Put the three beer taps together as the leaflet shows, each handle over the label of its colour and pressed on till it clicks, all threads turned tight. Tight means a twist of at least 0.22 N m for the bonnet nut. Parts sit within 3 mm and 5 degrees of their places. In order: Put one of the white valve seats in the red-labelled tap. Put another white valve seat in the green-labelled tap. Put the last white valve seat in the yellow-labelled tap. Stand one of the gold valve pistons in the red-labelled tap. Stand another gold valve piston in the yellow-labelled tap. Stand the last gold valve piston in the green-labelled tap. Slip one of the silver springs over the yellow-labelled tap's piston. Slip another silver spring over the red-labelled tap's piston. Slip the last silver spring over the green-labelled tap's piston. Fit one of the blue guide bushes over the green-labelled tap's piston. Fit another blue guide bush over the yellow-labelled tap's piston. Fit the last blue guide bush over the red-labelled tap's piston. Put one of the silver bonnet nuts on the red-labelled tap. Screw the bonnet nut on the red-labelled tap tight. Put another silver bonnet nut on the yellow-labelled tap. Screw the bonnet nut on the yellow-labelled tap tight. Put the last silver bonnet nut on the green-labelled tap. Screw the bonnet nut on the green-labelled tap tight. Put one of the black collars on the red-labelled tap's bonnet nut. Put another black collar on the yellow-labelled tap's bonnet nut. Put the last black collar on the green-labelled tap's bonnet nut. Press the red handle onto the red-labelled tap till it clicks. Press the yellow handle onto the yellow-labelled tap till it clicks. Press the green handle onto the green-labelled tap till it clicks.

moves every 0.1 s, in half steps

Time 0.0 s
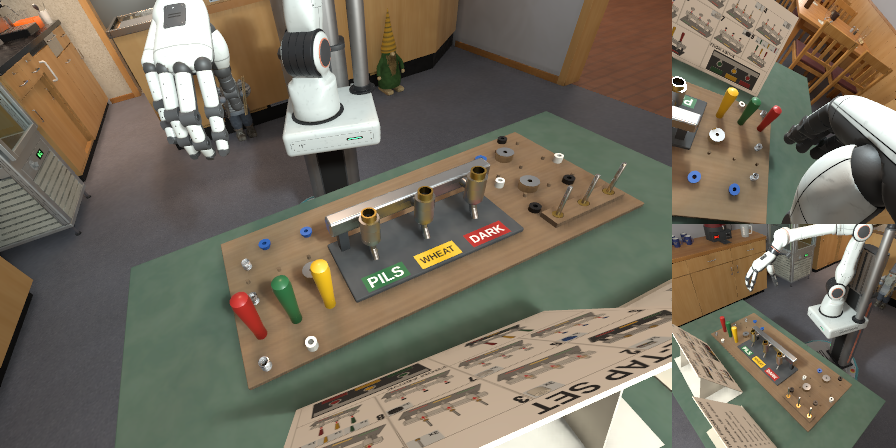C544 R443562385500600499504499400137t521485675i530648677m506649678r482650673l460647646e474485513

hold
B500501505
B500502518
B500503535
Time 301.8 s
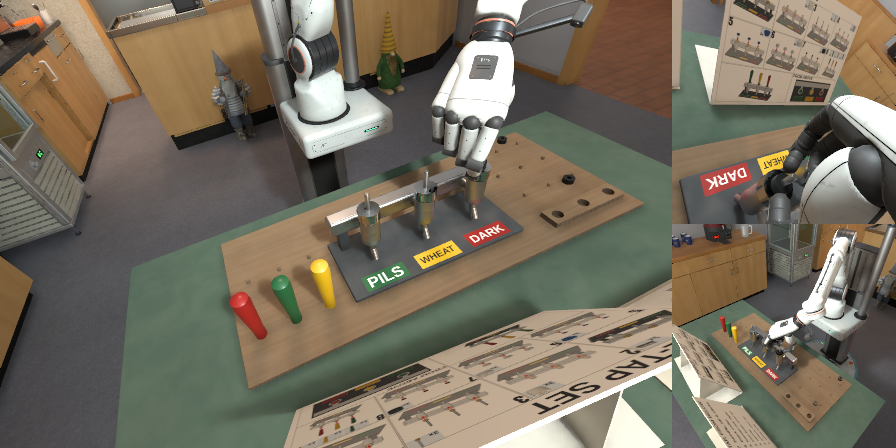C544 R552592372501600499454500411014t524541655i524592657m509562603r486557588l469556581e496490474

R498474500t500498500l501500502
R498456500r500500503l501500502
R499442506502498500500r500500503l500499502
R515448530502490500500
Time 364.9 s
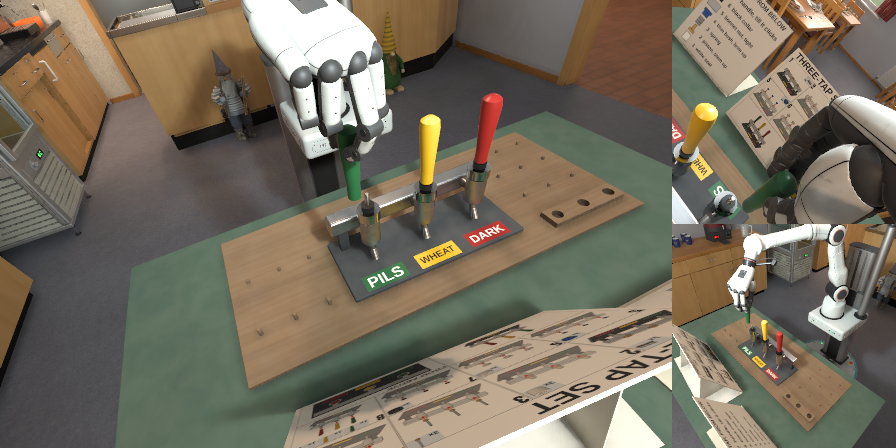C544 R499555349500600499567499426019t521546676i534586679m508585678r485561579l469560572e473487474

R523494520
R510506508
hold
R498502502
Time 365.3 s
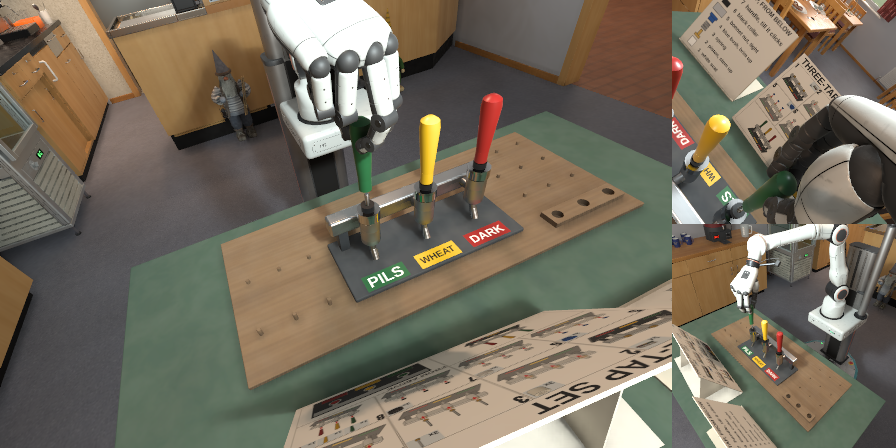C544 R502556351500600499567499426019t521546676i534586679m508585678r485561579l469560572e474487475

hold
hold
hold
R500502502
R501506504i496479492
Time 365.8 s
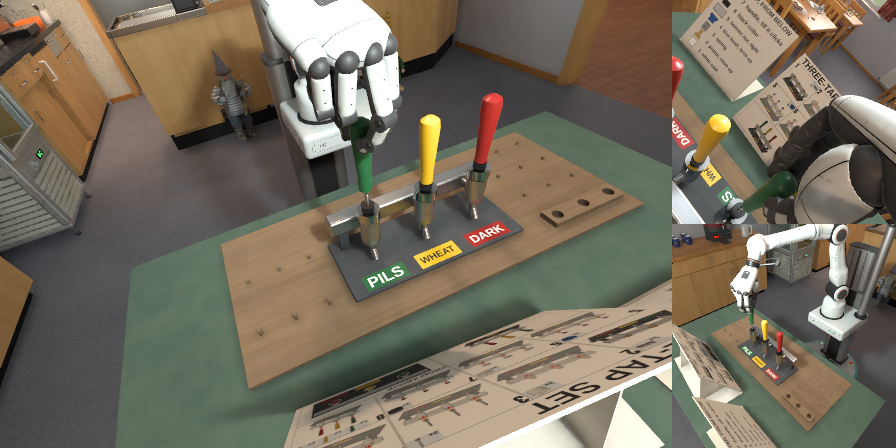C544 R502556351501600499567499426019t521546676i534586679m508585678r485561579l469560572e474487476

R501510504
R501508504
R498508502
R498508502
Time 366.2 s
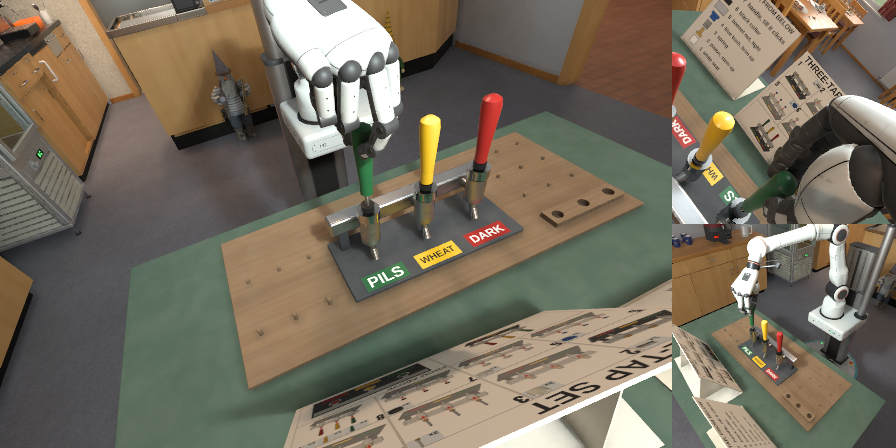C544 R502558352501600499567499426019t521546676i533586679m508585678r485561579l469560572e474487476

R498510502
R500510502
R500506502
R498502502
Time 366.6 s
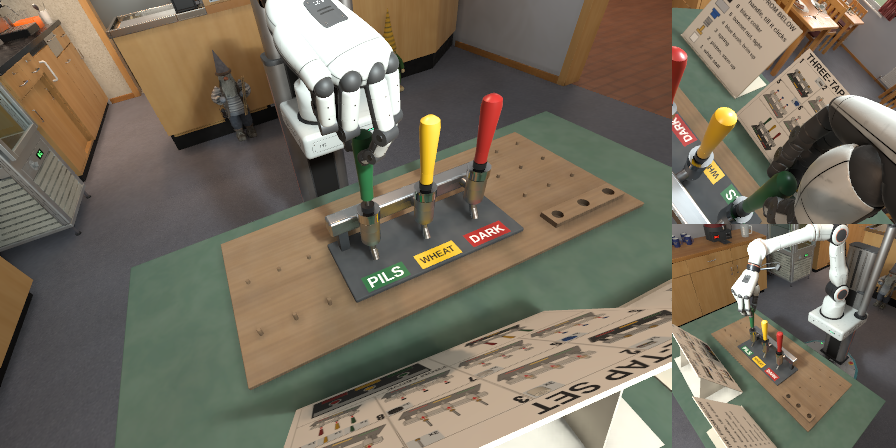C544 R502561351501600499567499426019t521546676i533586679m508585678r485561579l469560572e474487475

hold
hold
hold
R500508502
R500518502
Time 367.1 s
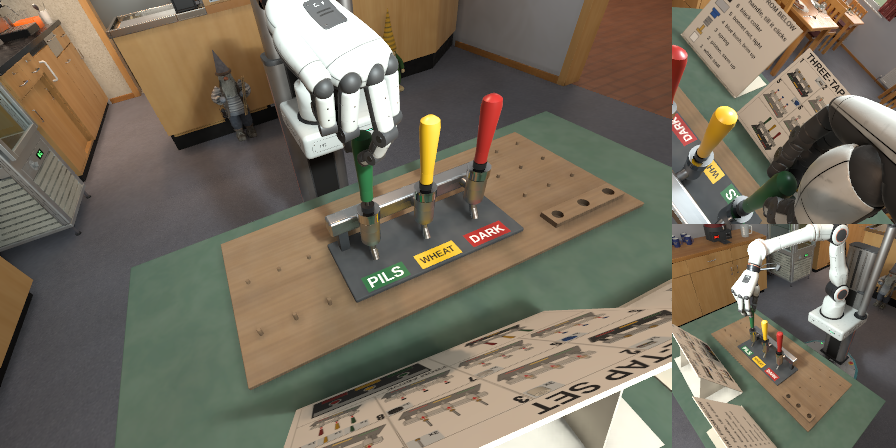C544 R502562352501600499567499426019t521546676i533586679m508585678r485561579l469560572e474487475

R500522500
R498520502
R498520502
R498522502
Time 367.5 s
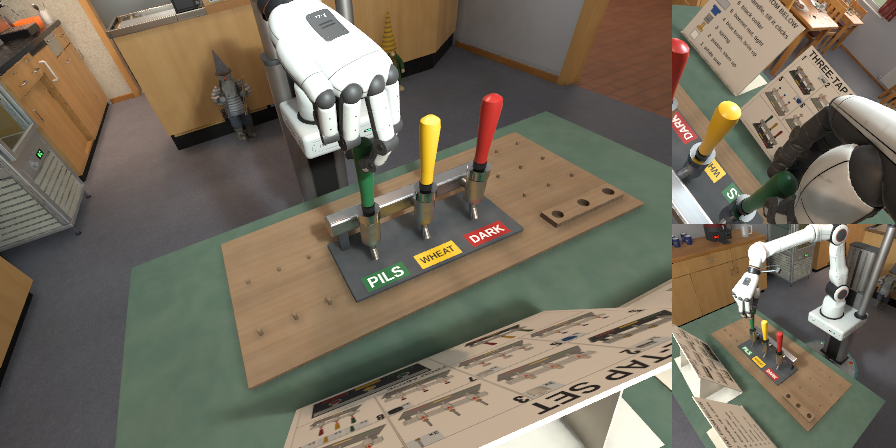C544 R502564351501600499567498426018t520546676i533586679m508585677r485561579l469560572e474487475

R498522502
Rt504534487i497481493
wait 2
R500510502
R500500502
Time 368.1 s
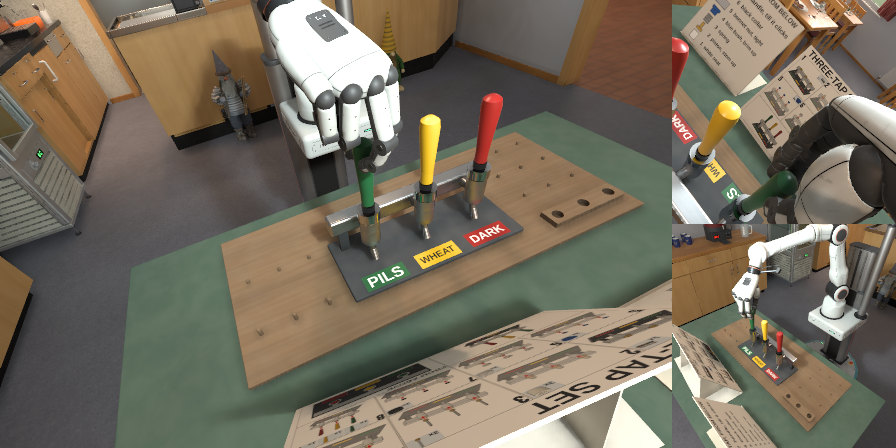C544 R502564351501600499567499426018t520546676i534586678m508585677r485561579l469560572e474487475

R498496502
R498492502
hold
hold
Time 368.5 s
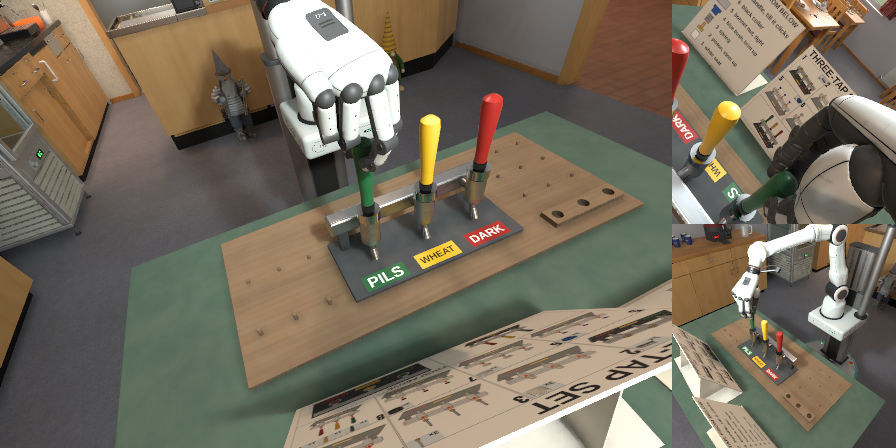C544 R502564351501600500567499426018t520546676i534586679m508585678r485561579l469560572e474487475

hold
Rt502518495i498490497m500492497
Rt500501500i500499500m500499500
Rt500499500i500501500m500501500
Rt500499500i500502500m500502500
Rt500499499i500502499m500502499
